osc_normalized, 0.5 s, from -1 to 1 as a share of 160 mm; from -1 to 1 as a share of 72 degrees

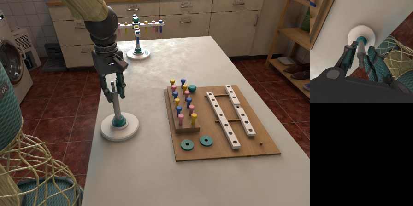R 537 -2 162, 0 0 -100, -93 -36 -1, 31. Base. Camera 624 -602 573, 6 78 -62, 99 -10 -2

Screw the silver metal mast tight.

[0.001, 0.003, -0.002, 0.001, 0.000, 0.212, 0.42, 0.000, 0.000, 0.000]
